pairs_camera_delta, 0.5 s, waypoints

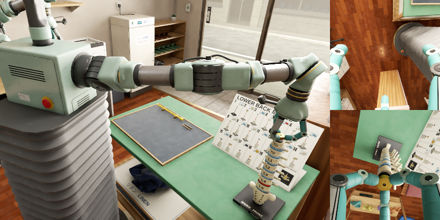R 383 92 770, -6 86 50, 85 -21 47, 21, tips 0 -20 132, 17 7 132, -15 8 132. L -589 -330 1200, -3 87 49, 94 19 -28, 142, tips 0 82 147, 71 -41 147, -71 -41 147. Base. Camera 778, 3 -87 -49

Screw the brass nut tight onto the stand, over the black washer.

R: position x=-1 y=+1 z=-1 rotation rx=-2.8 ry=+68.6 rz=+39.0 grip=-15 thumb thumb_x=+0 thumb_y=+8 thumb_z=-5 index index_x=-12 index_y=-6 index_z=-8 middle middle_x=+8 middle_y=-7 middle_z=-6 | L: position x=+0 y=+0 z=+0 | base forward=+0 left=+0 turn_left=+0.0
